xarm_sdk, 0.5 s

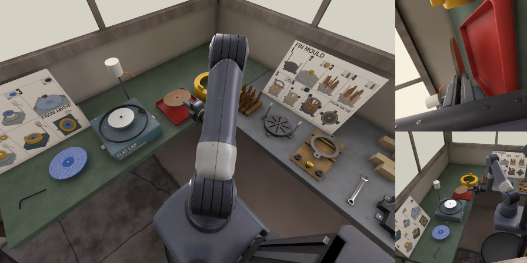R 497 -249 80, 98 1 -19, -19 -1 -98, 6. Base. Camera -5 105 714, 43 -37 -82, -65 -76 0
arm.set_servo_cartesian([497.4, -249.4, 80.5, -101.1, -0.4, -89.6])
arm.set_gripper_position(44)
base.move(0.0, 0.0, 0.0)

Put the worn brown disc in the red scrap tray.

arm.set_servo_cartesian([496.9, -248.7, 44.0, -103.8, -0.6, -89.5])
arm.set_gripper_position(3)
base.move(0.0, 0.1, 0.0)
